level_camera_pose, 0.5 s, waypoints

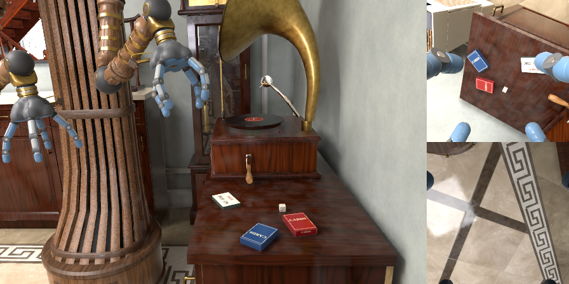R -574 298 1048, 11 99 -5, 34 -8 -94, 195, tips 0 -110 179, 109 0 179, 0 109 179, -109 0 179. L -88 143 940, 25 91 -32, -82 37 44, 121, tips 0 72 179, 69 0 179, 0 -69 179, -69 0 179. Camera 1197, -1 27 96, 100 4 0
R357574512511599495534492406195t500500500i500500500m500500500r500500500 L478536485525591468418537544121t500500500i500500500m500500500r500500500

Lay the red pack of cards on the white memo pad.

L521527464515592465418532548116t500496500i499500500m500501499r502500500
